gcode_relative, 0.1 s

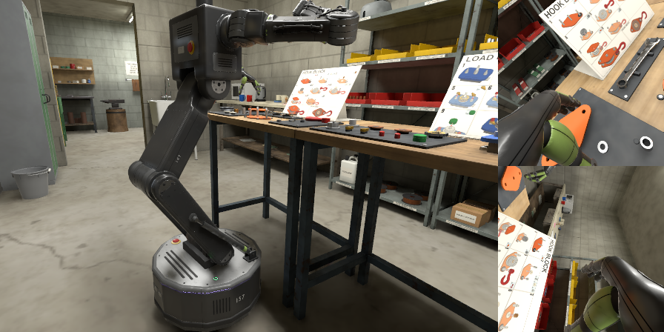R 514 -167 1231, 89 -13 -43, 28 91 30, 96, tips 15 -12 123, 21 106 124, 4 106 125, -13 107 122, -28 104 102. L 532 336 990, -7 -10 -99, -82 57 0, 96, tips 15 12 123, 21 -106 124, 4 -106 125, -13 -107 122, -28 -104 102. Base. Camera -593 -1010 996, 62 74 -26, 77 -64 1

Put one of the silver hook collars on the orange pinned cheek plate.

T1 G91 G1 X-13.6 Y-8.8 Z-15.1 A3.8 B7.1 C-2.7 S96.0
